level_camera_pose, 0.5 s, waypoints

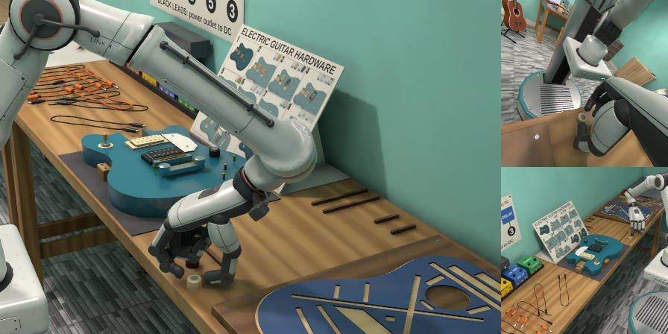R -79 711 1123, -5 100 1, -97 -6 24, 18, tips 24 39 155, 24 94 156, 9 62 106, -14 57 94, -31 55 85. Base. Camera 1520, 1 41 91, 100 -2 0
R480678531495600501403494524018t500500500i500500500m500500500r500500500l500500500 B500500500

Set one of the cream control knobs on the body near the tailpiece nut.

R480682530494600501403494524017t500501500l501500499
